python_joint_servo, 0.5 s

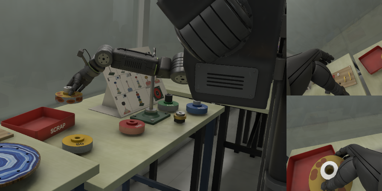R joints 33 42 -29 87 39 -59 84, 635 -288 882, 31 58 -75, 69 -68 -24, 68, tips 13 1 105, 17 80 106, 3 83 105, -11 81 102, -24 78 90. L joints 137 2 -117 73 -72 68 -115, 566 -52 1225, 0 0 -100, -100 0 0, 81, tips 13 10 103, 18 -89 104, 3 -90 105, -11 -90 102, -24 -88 86. Torso joints 726. Base. Camera 18 728 1207, 29 -92 -27, -95 -31 5
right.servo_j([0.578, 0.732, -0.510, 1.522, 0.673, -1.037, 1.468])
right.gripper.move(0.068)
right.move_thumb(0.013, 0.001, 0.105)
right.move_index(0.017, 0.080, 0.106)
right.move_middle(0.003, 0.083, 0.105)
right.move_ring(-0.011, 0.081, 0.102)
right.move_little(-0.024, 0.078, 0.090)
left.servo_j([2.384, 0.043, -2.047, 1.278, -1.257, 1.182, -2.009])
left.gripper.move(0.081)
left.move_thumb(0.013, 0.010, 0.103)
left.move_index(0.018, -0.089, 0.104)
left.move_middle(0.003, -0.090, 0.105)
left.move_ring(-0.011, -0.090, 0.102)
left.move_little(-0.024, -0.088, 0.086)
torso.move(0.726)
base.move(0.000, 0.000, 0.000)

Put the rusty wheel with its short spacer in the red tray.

right.servo_j([0.811, 0.400, -0.611, 1.026, 0.516, -0.908, 1.424])
right.gripper.move(0.053)
right.move_thumb(0.014, 0.033, 0.102)
right.move_index(0.017, 0.062, 0.106)
right.move_middle(0.003, 0.072, 0.105)
right.move_ring(-0.010, 0.076, 0.102)
left.servo_j([2.386, 0.042, -2.046, 1.280, -1.256, 1.183, -2.007])
